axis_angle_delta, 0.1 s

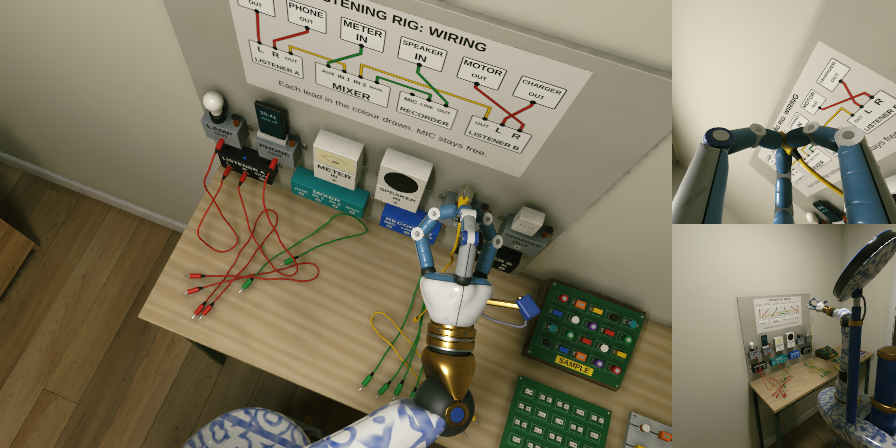R 527 -139 646, 89 26 37, 36 10 -93, 8, tips 0 -10 131, 11 5 132, -12 7 132. Base. Camera 199 -93 1282, 35 13 -93, 38 -92 1

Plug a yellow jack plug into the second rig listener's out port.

position: 0.3 -0.4 2.1; rotation: 0.32 -0.59 -0.74 0.4; gripper: 0.0; thumb: 0.0 0.1 0.1; index: -1.7 -0.1 -1.2; middle: 1.5 -0.6 -1.3
base: 0.0 0.0 0.0
